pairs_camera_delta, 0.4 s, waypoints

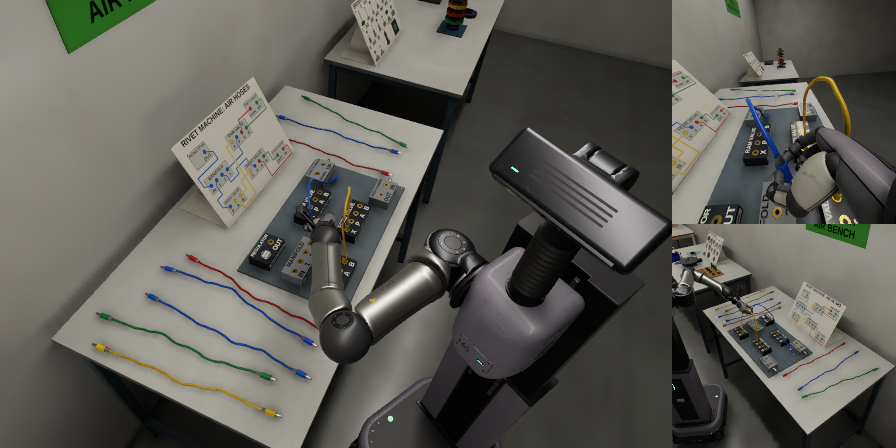R -67 -3 1244, -62 4 79, 71 -40 58, 3, tips 13 27 91, 16 47 91, 6 38 51, -9 37 46. Base. Camera 1118, 4 -65 -76

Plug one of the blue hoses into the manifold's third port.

position x=+3 y=+25 z=+52 rotation rx=+11.2 ry=+4.4 rz=+3.4 grip=-3 thumb thumb_x=+2 thumb_y=+12 thumb_z=-6 index index_x=+3 index_y=-12 index_z=-8 middle middle_x=+0 middle_y=+0 middle_z=+1 ring ring_x=+0 ring_y=-1 ring_z=+1 | base forward=+0 left=+0 turn_left=+0.0
